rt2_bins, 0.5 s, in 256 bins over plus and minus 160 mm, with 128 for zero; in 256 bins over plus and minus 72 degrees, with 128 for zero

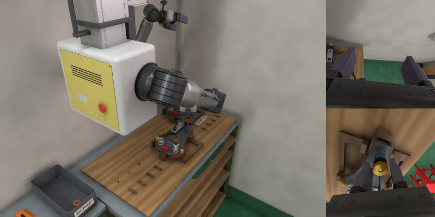R 554 6 153, 0 0 -100, 53 -85 0, 36. L 624 128 691, 82 -42 -39, -20 -85 49, 94. Base. Camera -518 -653 972, 68 53 -51, 61 -79 -1

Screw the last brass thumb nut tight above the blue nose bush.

0 128 128 128 128 128 233 157 128 128 128 128 128 128 0 128 128 128
